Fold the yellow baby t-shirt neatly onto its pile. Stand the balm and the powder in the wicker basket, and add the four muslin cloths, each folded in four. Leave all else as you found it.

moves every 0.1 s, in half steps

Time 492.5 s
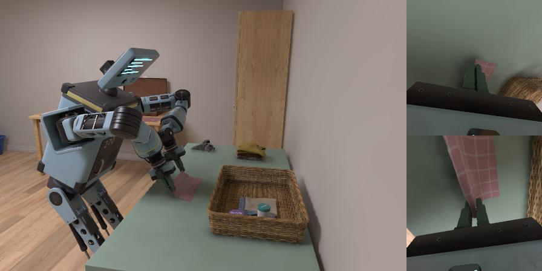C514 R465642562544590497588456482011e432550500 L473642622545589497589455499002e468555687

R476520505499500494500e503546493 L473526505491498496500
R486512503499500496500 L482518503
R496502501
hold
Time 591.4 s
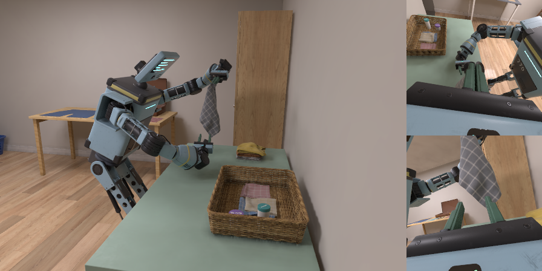C514 R503605678510454588599500489046e439596592 L514533708462550422410501544002e482544791

L500500500
hold
hold
hold
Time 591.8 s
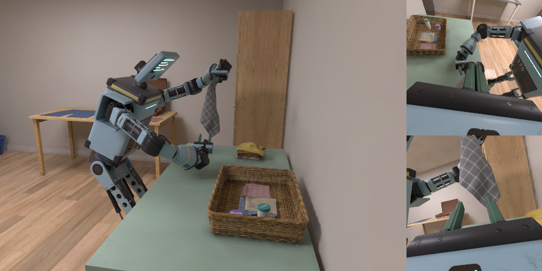C514 R503605678510454588599500489046e439596592 L514533708462550422410501544002e482544791

hold
hold
hold
hold
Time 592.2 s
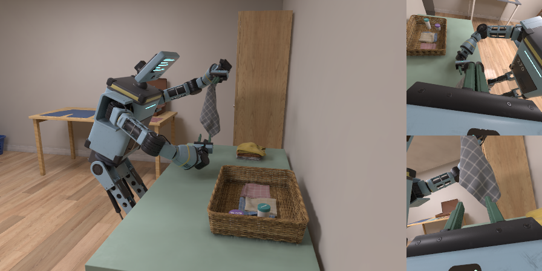C514 R503605678510454588599500489046e439596592 L514533708462550422410501544002e482544791

hold
hold
hold
hold
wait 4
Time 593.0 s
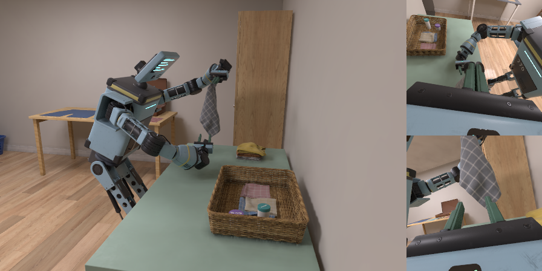C514 R503605678510454588599500489046e439596592 L514533708462550422410501544002e482544791

hold
hold
hold
hold
L500500500502492500500
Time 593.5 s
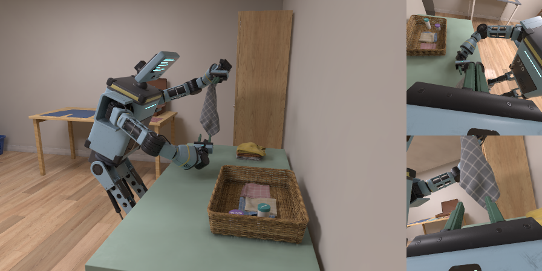C514 R503605678510454588599500489046e439596592 L514533708462550422410501544002e482544791

L500500500504484499500
R500500500 L500498500506482499500
L500498500506482499500
L500500498506480499500
